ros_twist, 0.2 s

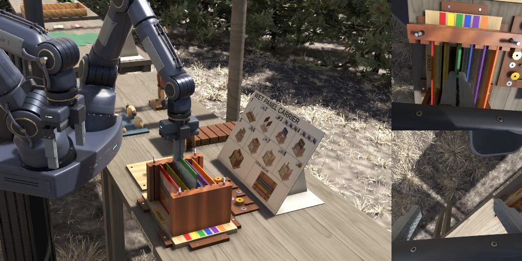R 269 -372 1141, 0 0 -100, 0 100 0, 110. L 418 3 968, 0 0 -100, 76 65 0, 2. Base. Camera 800 -1221 1629, -24 88 -41, 96 27 2

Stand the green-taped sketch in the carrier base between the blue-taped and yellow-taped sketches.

right_twist: {linear: {x: 0.000, y: 0.000, z: 0.000}, angular: {x: 0.00, y: 0.00, z: 0.00}}
right_gripper: {position: 0.110}
left_twist: {linear: {x: 0.001, y: -0.001, z: -0.136}, angular: {x: 0.00, y: 0.00, z: 0.00}}
left_gripper: {position: 0.000}
cmd_vel: {linear: {x: 0.000, y: 0.000}, angular: {z: 0.00}}
